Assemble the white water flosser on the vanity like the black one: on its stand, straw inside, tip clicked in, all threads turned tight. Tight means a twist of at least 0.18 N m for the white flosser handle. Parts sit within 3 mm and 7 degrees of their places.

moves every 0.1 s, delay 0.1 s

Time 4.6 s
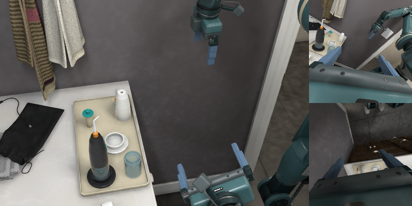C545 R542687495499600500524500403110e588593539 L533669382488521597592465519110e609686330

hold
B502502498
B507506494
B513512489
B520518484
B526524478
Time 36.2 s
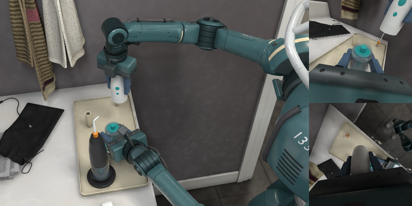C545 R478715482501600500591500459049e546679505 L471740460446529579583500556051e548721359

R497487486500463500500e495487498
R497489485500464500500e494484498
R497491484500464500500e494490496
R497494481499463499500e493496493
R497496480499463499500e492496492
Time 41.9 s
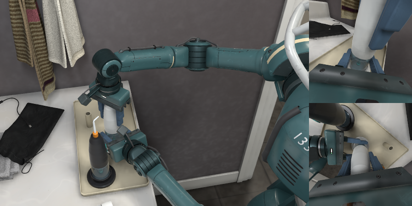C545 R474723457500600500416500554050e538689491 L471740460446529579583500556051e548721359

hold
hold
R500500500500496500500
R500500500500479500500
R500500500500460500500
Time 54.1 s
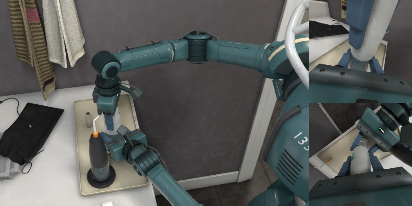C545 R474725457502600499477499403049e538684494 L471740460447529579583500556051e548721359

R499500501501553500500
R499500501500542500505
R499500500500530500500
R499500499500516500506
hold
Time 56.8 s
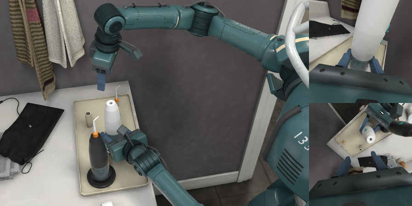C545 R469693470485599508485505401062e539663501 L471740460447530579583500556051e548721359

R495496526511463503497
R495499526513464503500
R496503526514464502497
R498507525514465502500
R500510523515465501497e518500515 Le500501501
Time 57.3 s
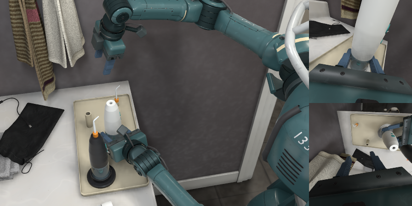C545 R467691484472595514547526416056e546662508 L471740460447530579583500556051e548721359

R501513521516466501500
R502515519517466500497
R503518517517466500500
R503520515518467499497
R504521512519468499500
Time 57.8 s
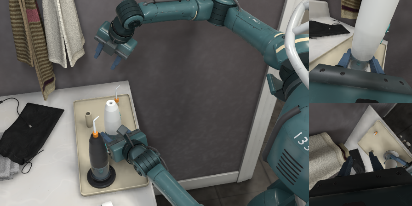C545 R468698495460590520585544470050e556664515 L471740460447530579583500556051e548721359

R504522510520468499497
R504524509521468499500
R504526508522469498496
R505528506522470497500
R504529504523470497496
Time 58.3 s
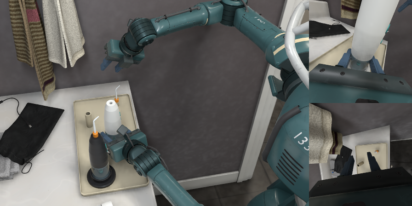C545 R470710500449582526584540538040e565667520 L471740460447530579583500556051e548721359

R504532504524471497500
R503534502523473497497
R503537502522475497500e503504501
R501533501517481498500
R500524500509490499500
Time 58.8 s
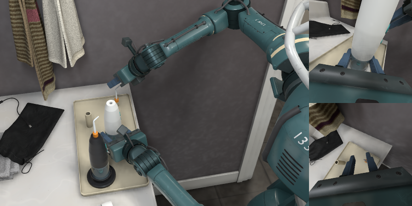C545 R471727502439573531553509585033e569671521 L471740460447530579583500556051e548721359

R500515500503497499500
R501508501
R500503500500500500500
hold
hold
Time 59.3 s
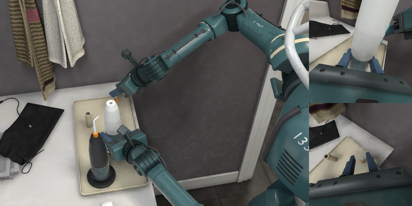C545 R471735502437571531545500589033e568672521 L471740460447530579583500556051e548721359

R500506500500500500495
R499512501500500501489
R499519501
R499522501
R500519500
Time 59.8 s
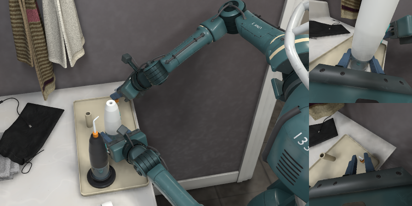C545 R471740502437571531545500589022e567674520 L471740460447530579583500556051e548721359

R500513501
R500507500
hold
R500501500
R500500500501500500478
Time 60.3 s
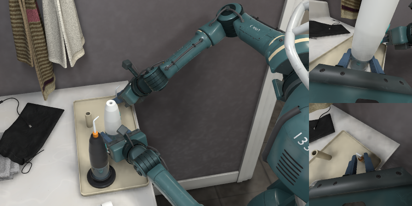C545 R471745503437571531545500589022e566676519 L471740460447530579583500556051e548721359

hold
R500500500500500500500
hold
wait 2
R500492500
R500484500
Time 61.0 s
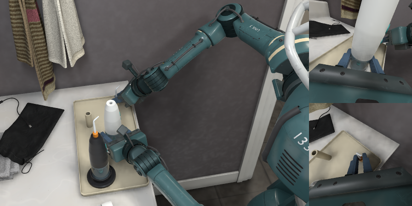C545 R471745503437570532545500589014e566676519 L471740460447530579583500556051e548721359

R499475500
R499476499
R498471494
R498466487
R498460478
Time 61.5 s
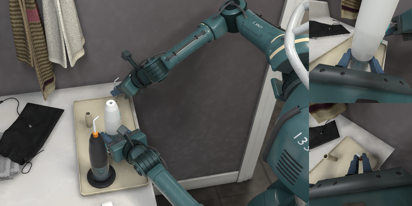C545 R471734502437570532545500589013e568673520 L471740460446530579583500556051e548721359

R499458471
R500458465
R500461461
R500464458e475490487
R501466457e473487485
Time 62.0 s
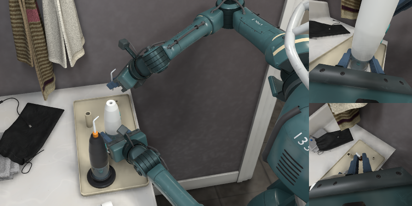C545 R471712485436571532545500589013e562668518 L471740460446530579583500556051e548721359

R502469456
R503474456501500500500
R502479462
R501487471
R500498485
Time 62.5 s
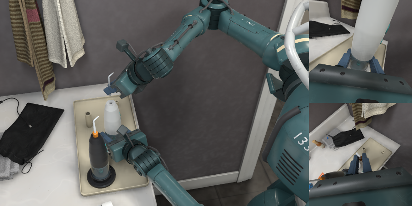C545 R472697463437570532545499589013e547663509 L471740460446530579583500556051e548721359

R500507495
R500509500
R500505500
hold
hold
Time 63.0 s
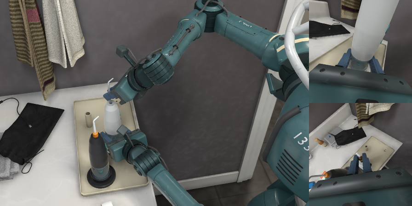C545 R472698459437570532545499589013e544663506 L471740460446530579583500556051e548721359

R501501500498500500500
R501502499497500500500
R501502499
R500503500
R500504500
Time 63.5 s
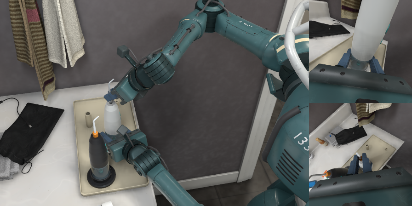C545 R473699458436571530545502589013e545664507 L471740460446530579583500556051e548721359

R500505500
R500506500
R500508500
R500509500
R500511500
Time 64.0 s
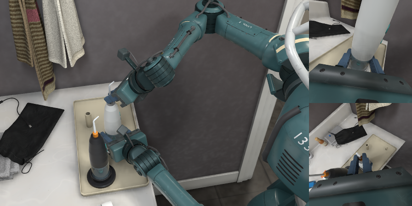C545 R473701458436570531545502589013e545665507 L471740460446530579583500556051e548721359

R500513500
R500514500499500499500
R500517500
R500520500
R500522500
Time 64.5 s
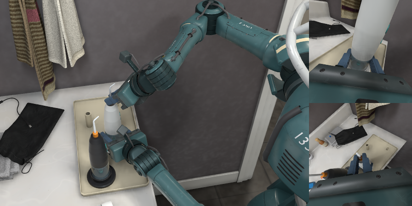C545 R473703458434569531545503589013e545666507 L471740460446530579583500556051e548721359

R500522500
R500523501
hold
hold
R500516500
R500510500
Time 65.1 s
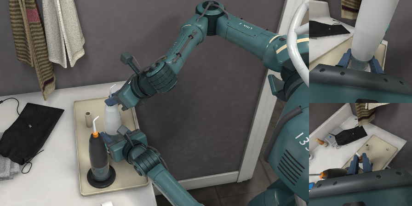C545 R473703458433568531545503589013e545667507 L471740460446529579583500556051e548721359

R500505500
R501501500
R501500500
R500500499
hold
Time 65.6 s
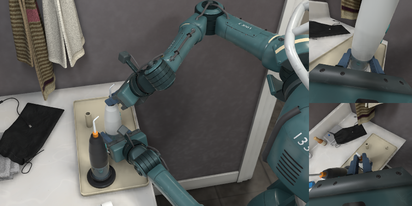C545 R473703458436570531545502589013e545666507 L471740460446529579583500556051e549721359

hold
hold
R500501500
R500502500500500500516 L499501500500500500524
hold
hold
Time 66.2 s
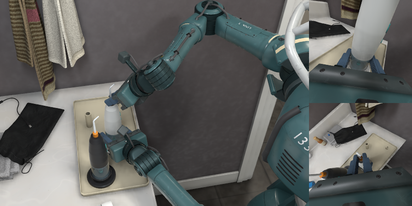C545 R473703458436570531545502589019e545666507 L471740460446529579583500556058e548721359

L500499501
R500503501
hold
R501502500 L500500499
R505498499 L503498496
R510491497500500499507 L506496491
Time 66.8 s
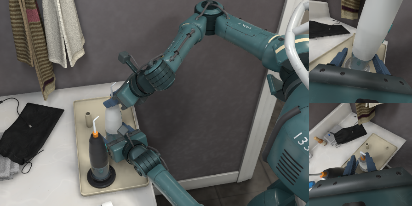C545 R473703458436570531545502589029e545666507 L471740460446529579583500556075e548721359

R515483494 L510493485
R519478491500500500520e499488501 L513491479
R523474489 L515487477
R523474490500500500511 L515483477
R519480492 L515481478500499500500
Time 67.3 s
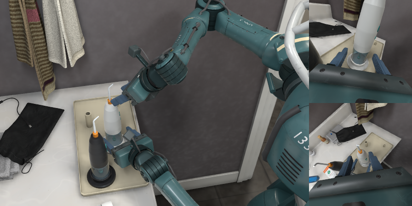C545 R481694454436571530545502589049e545662507 L476736452446529579583500556075e554727351

R512486495 L513481480e508509483
R506493497 L509485486e503506486
L506490491e501503492
Le502501497
L501499499
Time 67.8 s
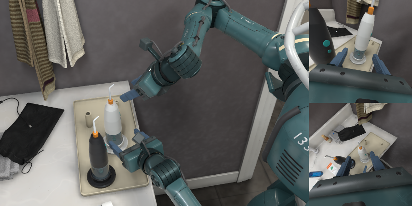C545 R487688452436571530545502590055e544659506 L483727443446529579582500557075e558732344

hold
hold
hold
hold
hold
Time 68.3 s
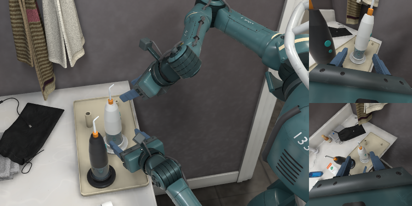C545 R487688452436571530545502589055e544659506 L483727443446529579582500557075e559732344

hold
hold
hold
hold
hold
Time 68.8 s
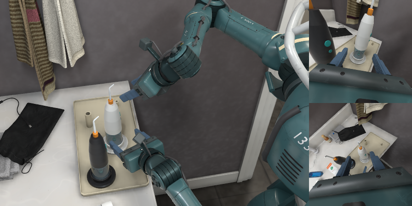C545 R487688452436571530545502589055e544659506 L483727443446529579582500557075e559732344

done
